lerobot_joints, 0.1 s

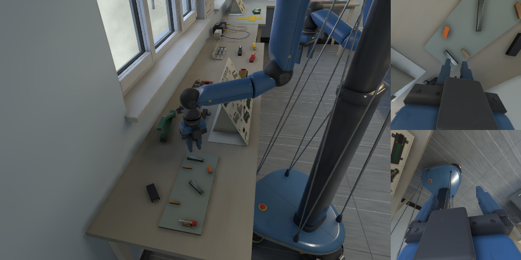R joints 8 -26 137 0 -111 -8, 260 -240 1011, 0 0 -100, 0 -100 0, 94. L joints 66 -6 94 0 -88 101, 211 500 859, 1 0 -100, 23 97 0, 27. Torso joints 833. Base. Camera -397 892 1501, 66 -44 -61, -59 -81 -6
{"right_j1.pos": 7.8, "right_j2.pos": -26.4, "right_j3.pos": 137.3, "right_j4.pos": 0.0, "right_j5.pos": -110.9, "right_j6.pos": -7.7, "right_grip.pos": 100, "left_j1.pos": 65.6, "left_j2.pos": -6.2, "left_j3.pos": 93.9, "left_j4.pos": 0.5, "left_j5.pos": -87.6, "left_j6.pos": 101.3, "left_grip.pos": 28, "t1.pos": 832.7, "forward.pos": 0.0, "left.pos": 0.0, "turn_left.pos": 0.0}

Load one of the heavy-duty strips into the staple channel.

{"right_j1.pos": 7.7, "right_j2.pos": -26.5, "right_j3.pos": 137.3, "right_j4.pos": 0.0, "right_j5.pos": -110.9, "right_j6.pos": -7.7, "right_grip.pos": 100, "left_j1.pos": 74.9, "left_j2.pos": -3.3, "left_j3.pos": 86.3, "left_j4.pos": 0.1, "left_j5.pos": -82.7, "left_j6.pos": 99.3, "left_grip.pos": 28, "t1.pos": 832.7, "forward.pos": 0.1, "left.pos": 0.0, "turn_left.pos": 0.0}
